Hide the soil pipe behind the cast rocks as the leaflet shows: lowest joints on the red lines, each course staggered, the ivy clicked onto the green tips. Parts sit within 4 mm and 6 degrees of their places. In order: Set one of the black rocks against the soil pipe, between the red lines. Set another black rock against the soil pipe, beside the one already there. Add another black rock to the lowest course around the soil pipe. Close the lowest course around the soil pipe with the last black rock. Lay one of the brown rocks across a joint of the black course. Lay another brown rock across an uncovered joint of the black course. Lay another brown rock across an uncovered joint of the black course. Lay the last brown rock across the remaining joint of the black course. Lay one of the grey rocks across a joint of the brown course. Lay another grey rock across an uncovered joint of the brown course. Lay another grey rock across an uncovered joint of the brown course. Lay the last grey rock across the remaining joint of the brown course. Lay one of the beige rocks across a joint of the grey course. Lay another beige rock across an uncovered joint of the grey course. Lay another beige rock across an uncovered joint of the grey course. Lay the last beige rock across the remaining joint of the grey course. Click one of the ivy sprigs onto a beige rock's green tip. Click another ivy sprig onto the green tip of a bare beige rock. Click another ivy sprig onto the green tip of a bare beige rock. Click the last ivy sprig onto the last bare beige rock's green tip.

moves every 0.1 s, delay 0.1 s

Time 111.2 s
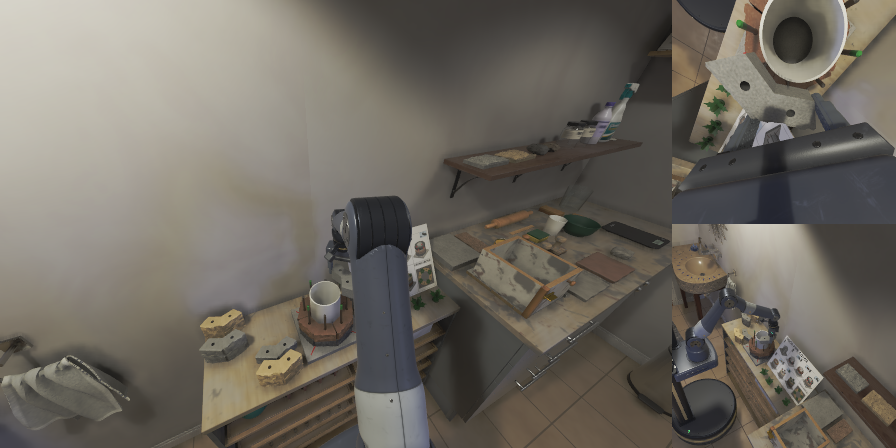C533 R506651399500600500403500526078e517550326

R501516499
R501516499
R501519499
R501523499
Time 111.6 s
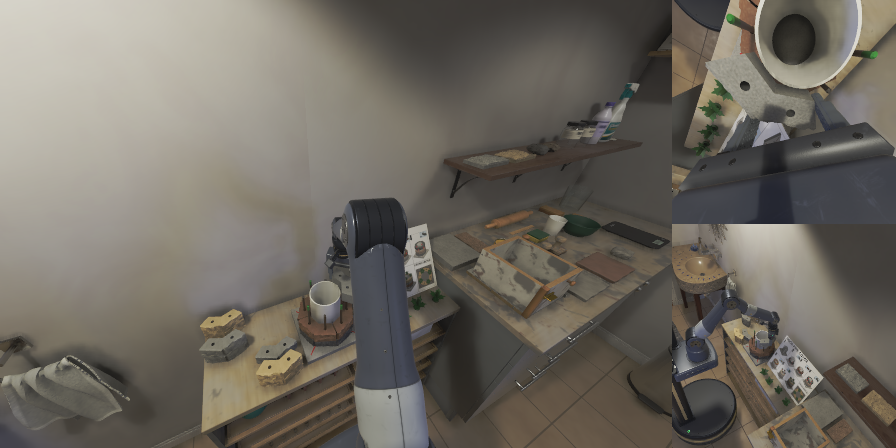C533 R506659399500600500403500526078e516552329

R501526499
R501527499
R501524500
R501518500
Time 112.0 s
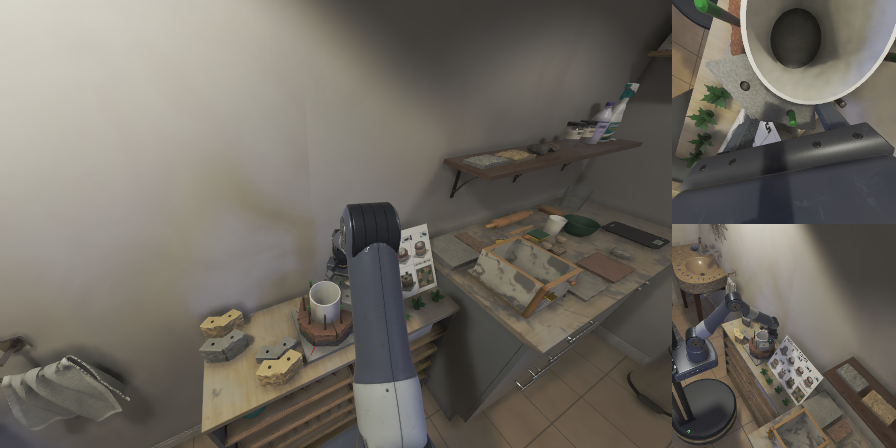C533 R506671399500600500403500526078e516557334

R502511499
R501506499
hold
R501500499
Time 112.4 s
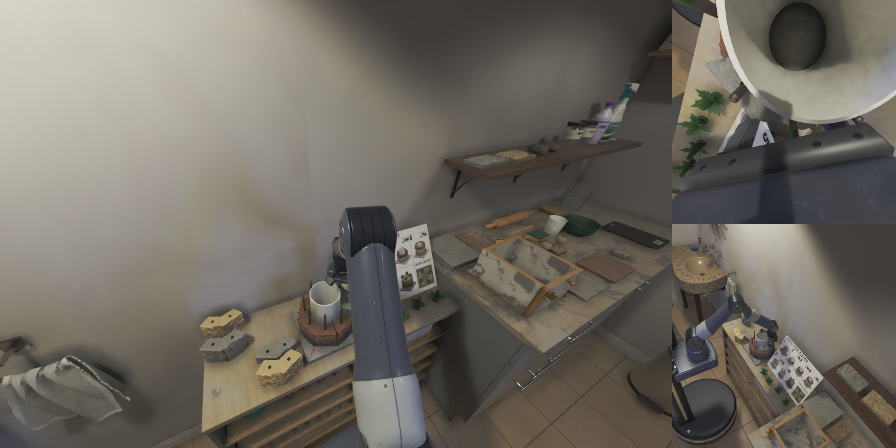C533 R506677399500600500404500526078e515560337

hold
hold
R501500499501500500514
R500499499501500500511
hold
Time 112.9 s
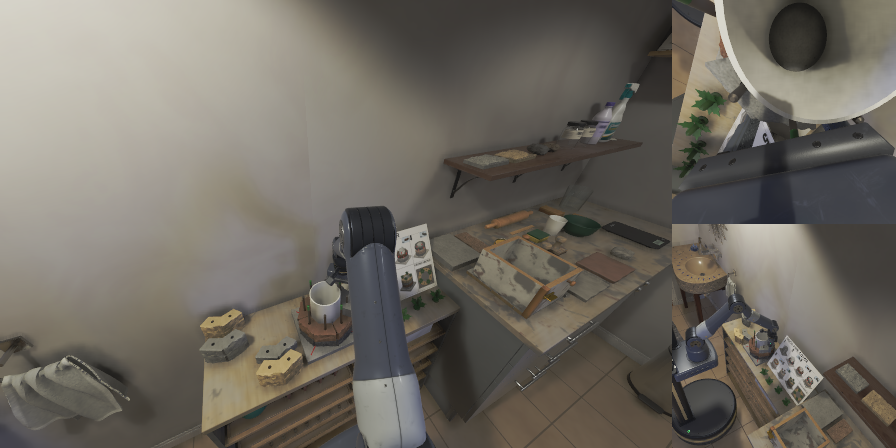C533 R506677399500600499404500526080e515561338

hold
hold
hold
hold
R501490499
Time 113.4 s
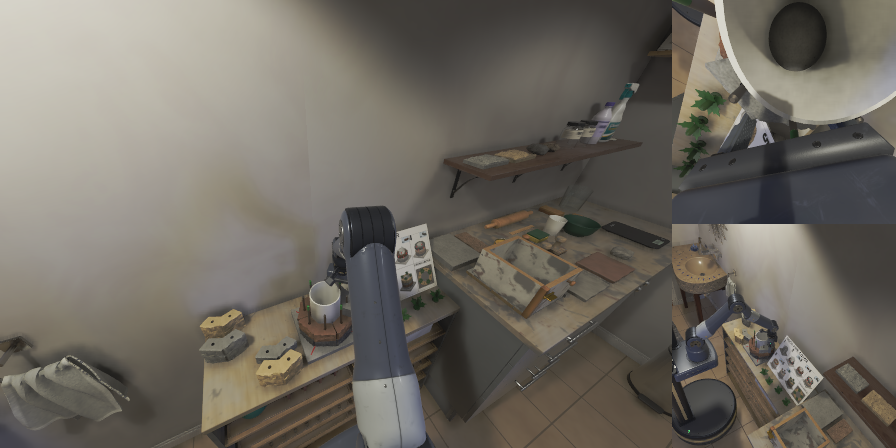C533 R506677399500600500404500526088e515560337

R501479499
R500462499
R500450499
R500451499
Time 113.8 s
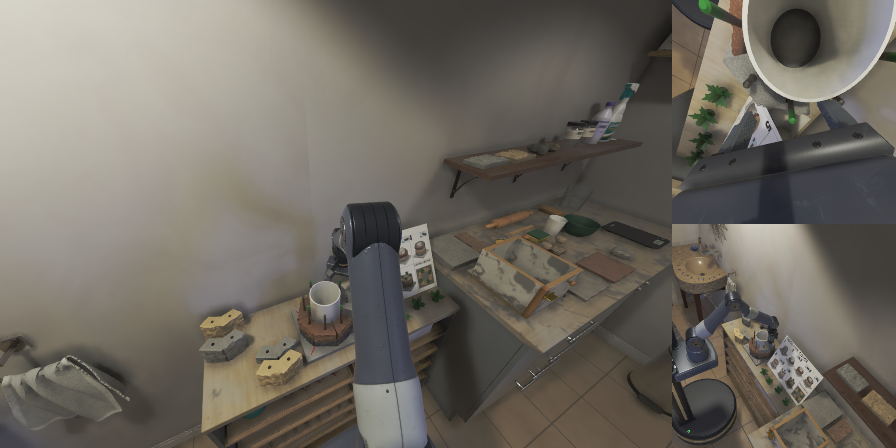C533 R506665399500600500404500526088e516556333

R499460499500501500500
R492476496499506500500
R483490492499512500500
R468497485500521500500
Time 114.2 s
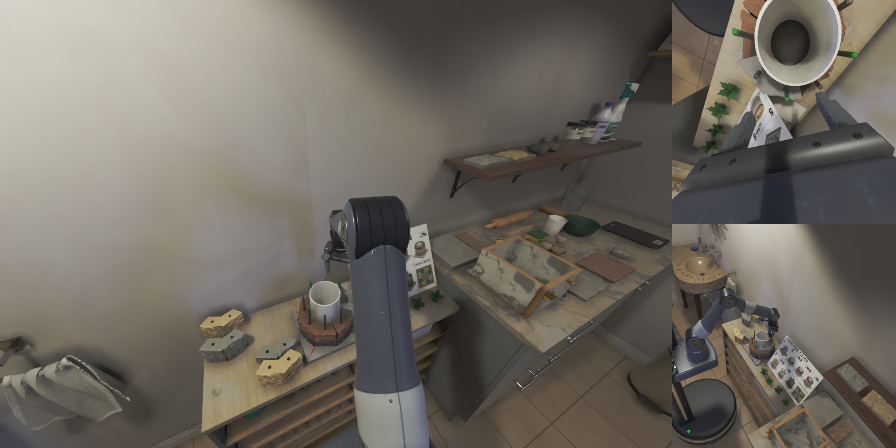C533 R503651398500600500405500533088e516550326

R455499480500530500500
R446499476500534501500
R443500475500535501500
R443499474500535501500
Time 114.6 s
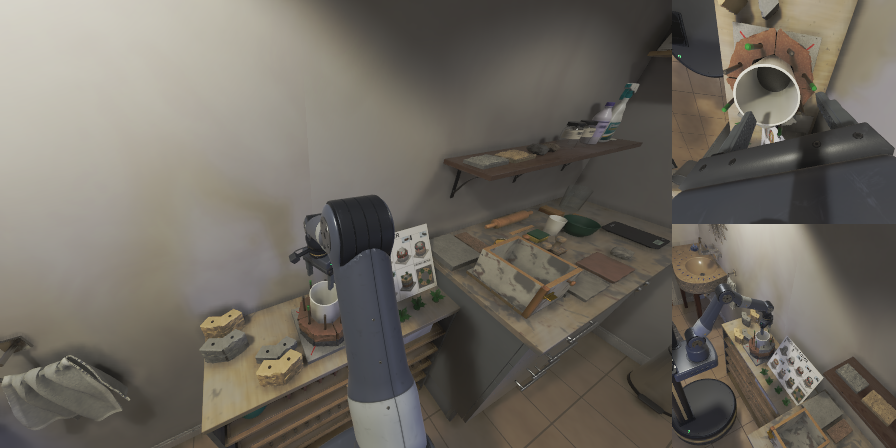C533 R483650390500600500429500570088e508548321

R441499474500537501500
R441499474500536501500
R440500474500536501500
R441504474500536501500
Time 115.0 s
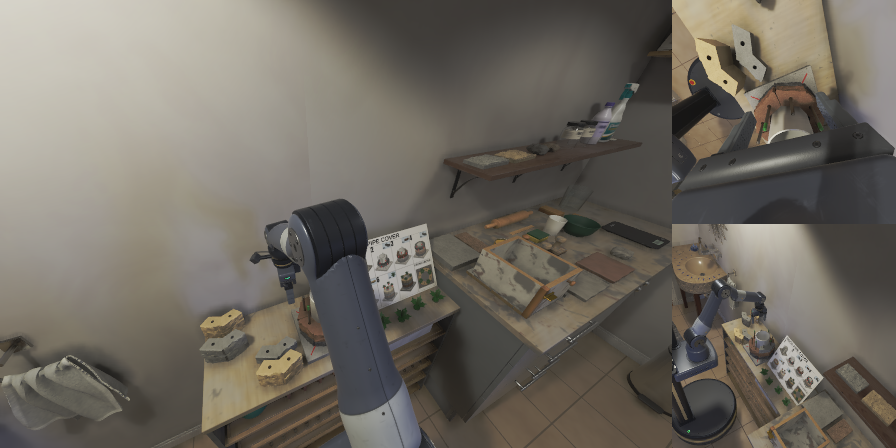C533 R457650378500600500475500597088e498548317

R443510475499534501500
R445519476499527501500
R449529478500518501500
R453538479500510501500
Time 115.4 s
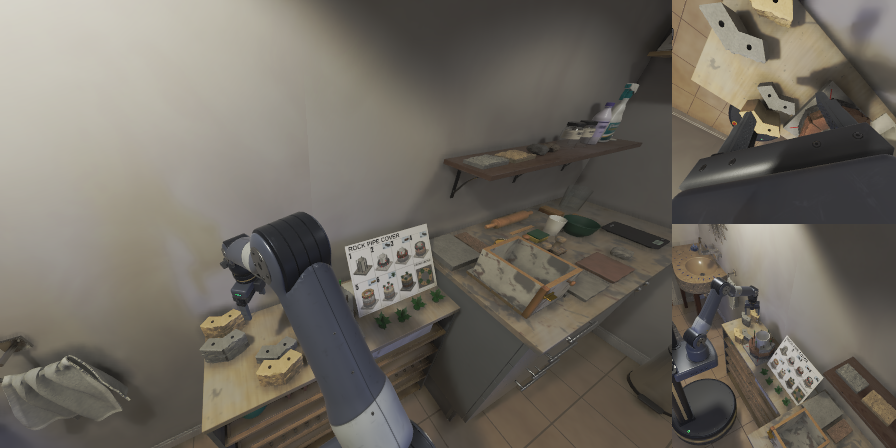C533 R432657368501600500520500598088e485553315

R457543481500504501500
R464544485
R472542487
R484531493
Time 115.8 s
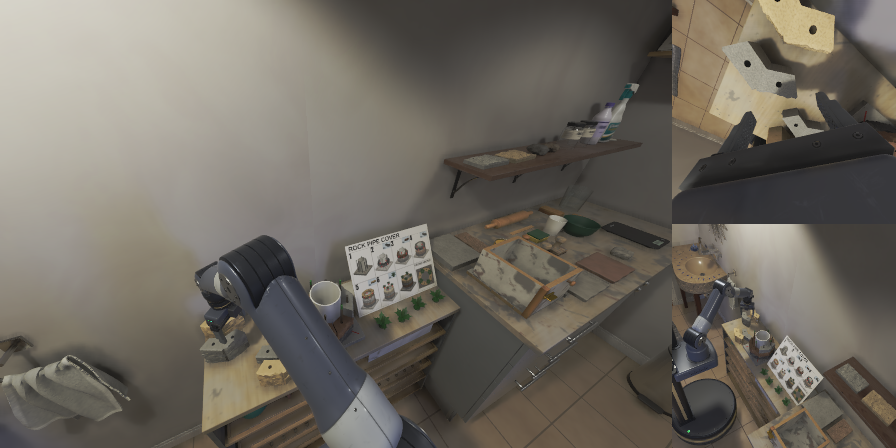C533 R414675360501600500526500597088e470565317

R494519497
R500508500
hold
R501500500
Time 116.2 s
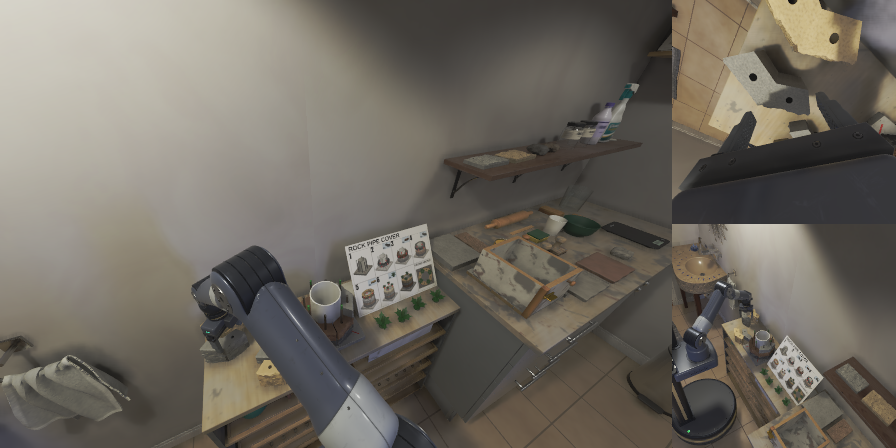C533 R411683358500600500526500597088e465571318

hold
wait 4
R502498500
hold
R502499500
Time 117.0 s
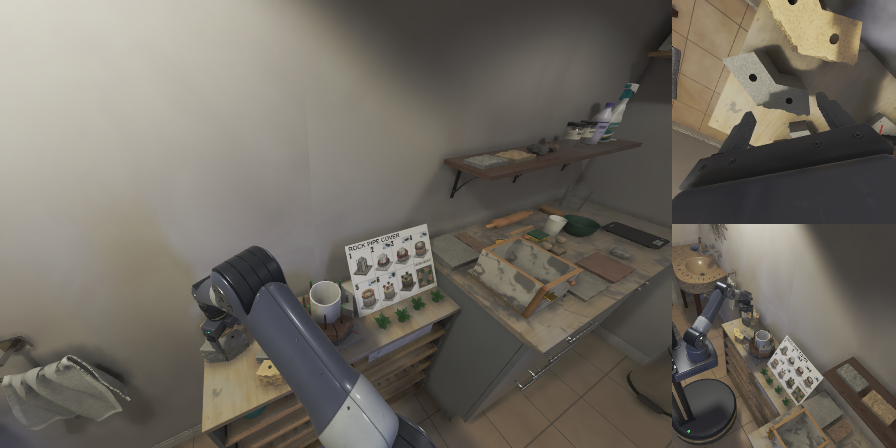C533 R411683358500600500526500597088e465571318

hold
hold
R501503499
R501508499
R501514499500501500500
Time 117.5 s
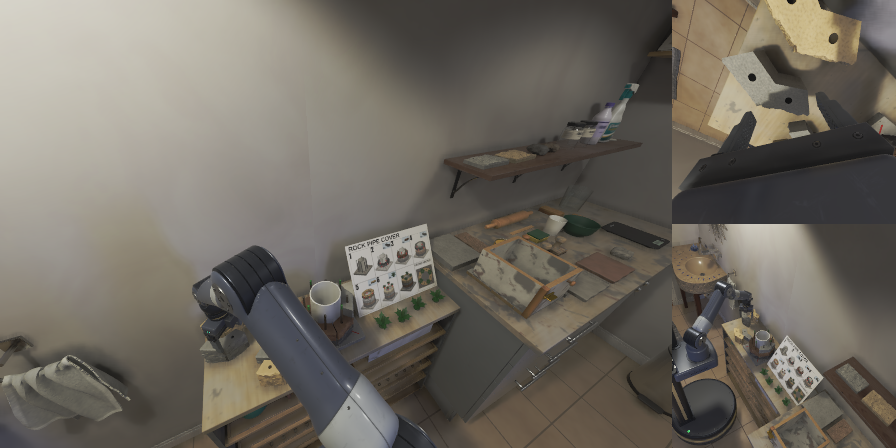C533 R411684359500600500526500597088e464572318

R501518499
R501516500
R501510500
hold
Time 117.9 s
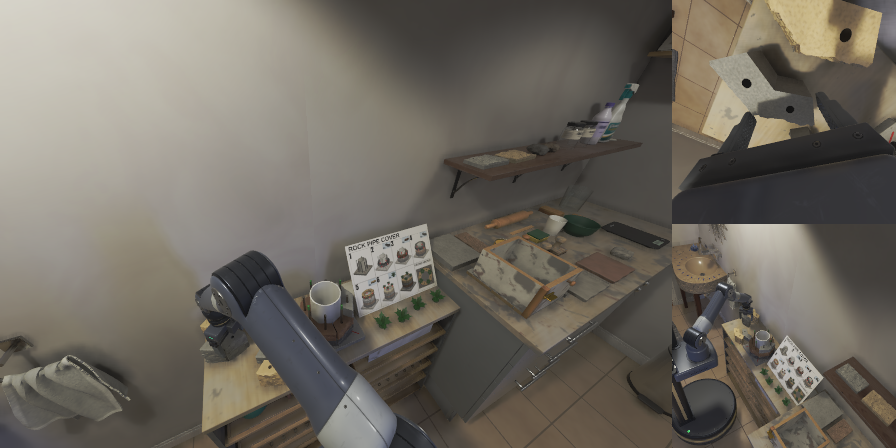C533 R411691358500600500527500596088e462576320

hold
hold
R501499500500500500472
hold
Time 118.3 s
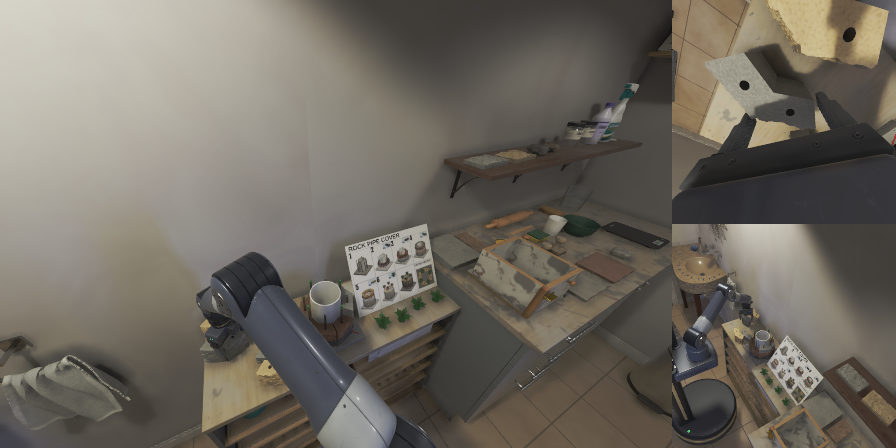C533 R411692358500600500527500596088e462577320

hold
hold
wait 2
R502494499
R502484499
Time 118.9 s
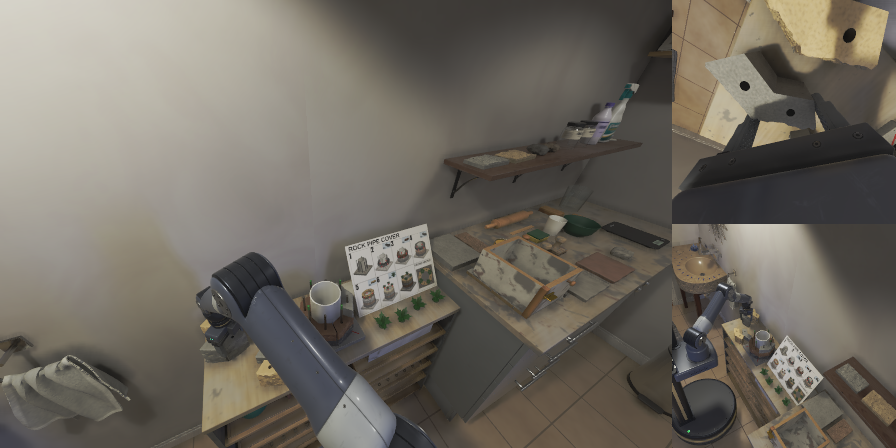C533 R411692358500600500527500596078e462577320

R504468502500494501500
R510450506500485501500
R519439512500474500500
R528438516500462500500
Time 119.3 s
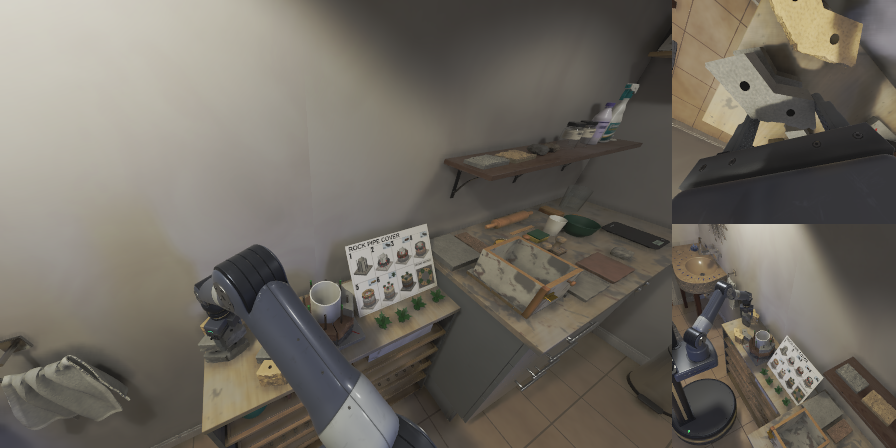C533 R413680359500600500516500599078e467569318

R533444520500455500500
R537445523501451500500
R539456524500449500500
R542469526500446500500
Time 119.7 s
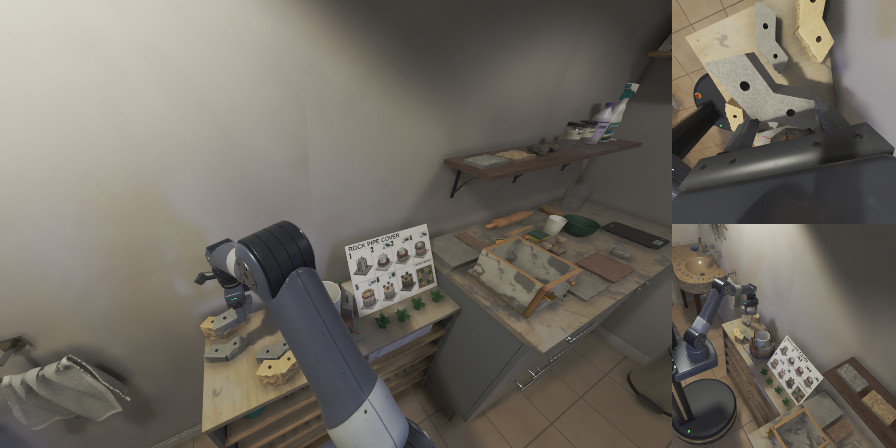C533 R426655368500600500454500589078e480556315

R542484527500445500500
R542493526500445499500
R543497526501445499500
R543498526500445500500
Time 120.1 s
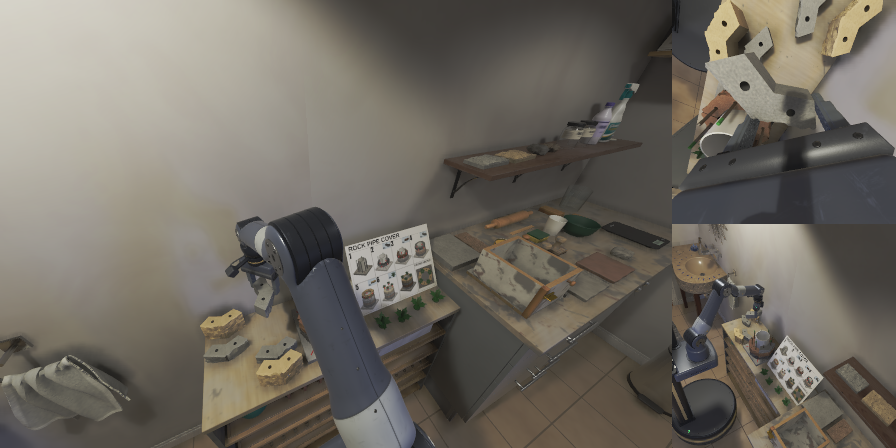C533 R444647380500600500403500525078e490552318

R542498526500445499500
R541499526500445499500
R540498524500446499500
R538498523500448499500
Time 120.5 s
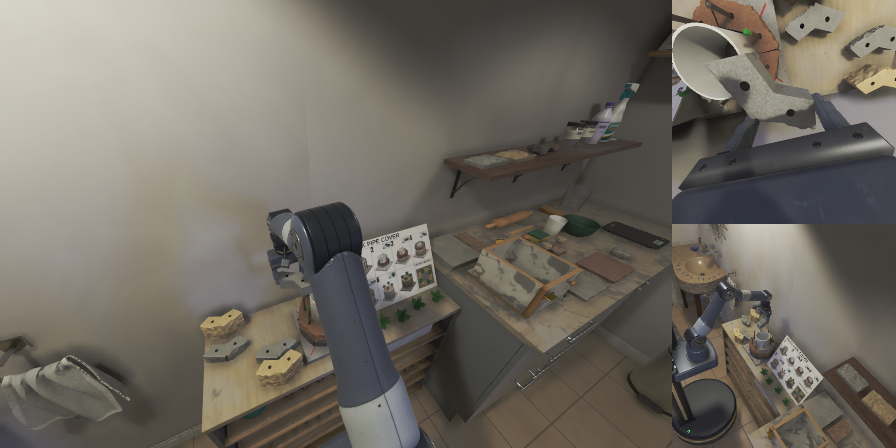C533 R462647392500600500417500444078e498552323

R530500518500457499500
R521504512500469499500
R511505505501482500500
R505503502
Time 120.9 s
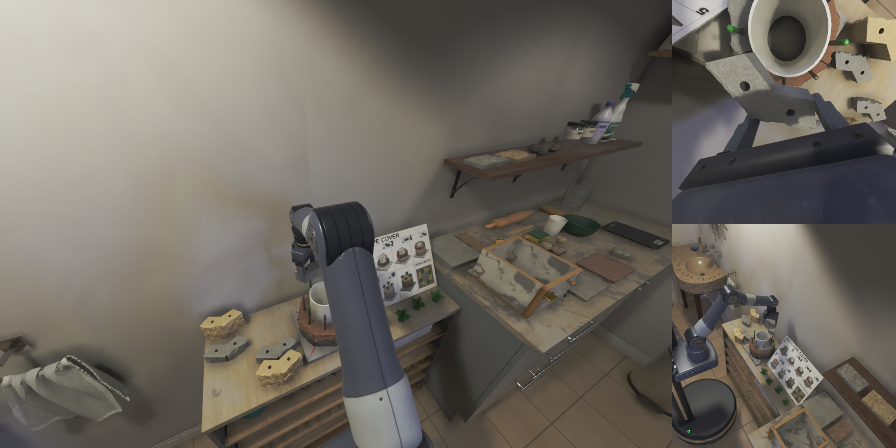C533 R475648400500600499468499405078e503554328

hold
R500499499500500499500
R500499499
hold
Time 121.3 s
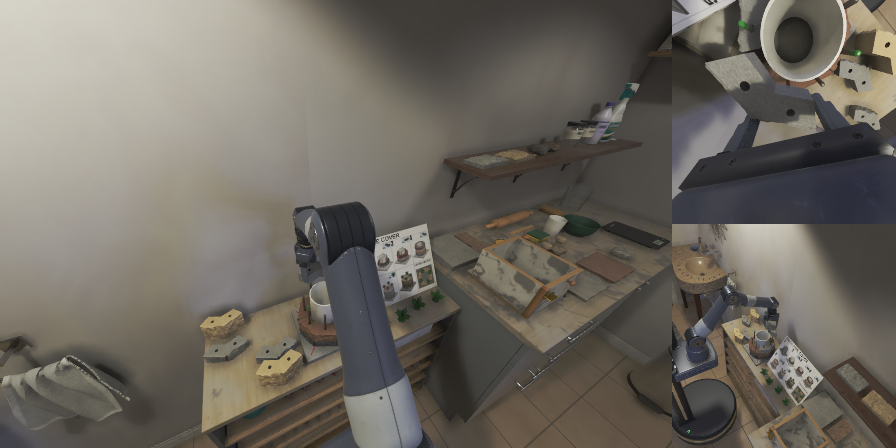C533 R476649401500600500474500403078e503554328

R501498499
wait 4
R500498499
hold
hold
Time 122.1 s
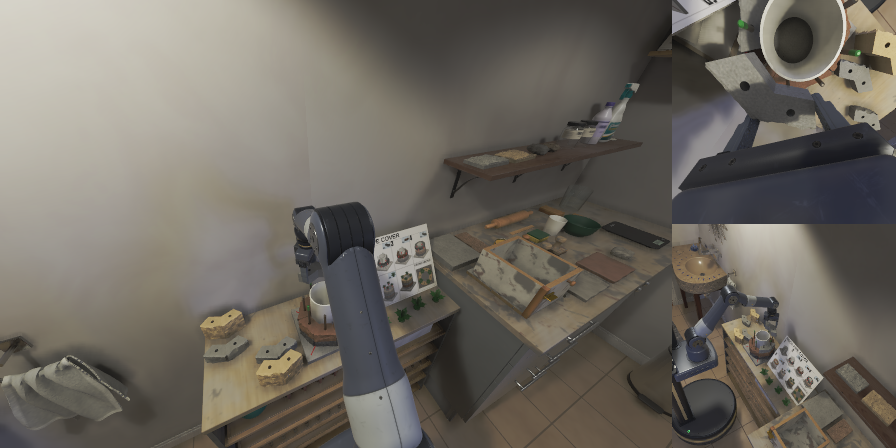C533 R476650401500600500474500403078e503555328

hold
R501502499500501499500
R501506500
R501510500500501500500
R501513500
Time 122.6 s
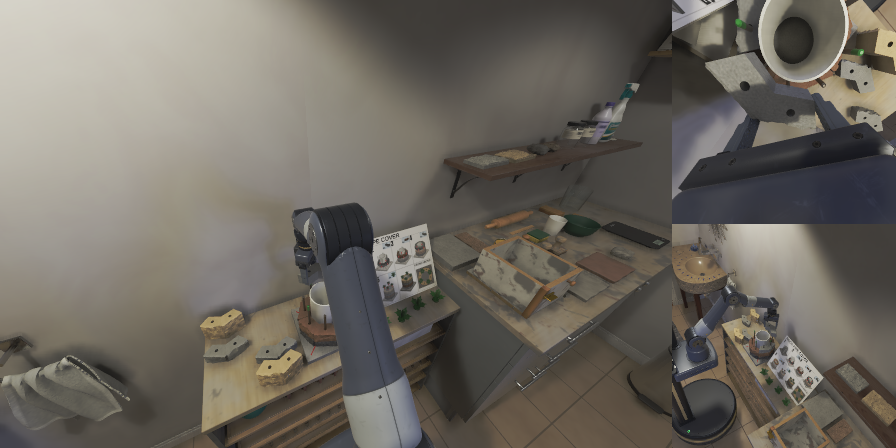C533 R476652401500600500473500404078e503555329

R501515499
R500517499
R500519500
R500523501
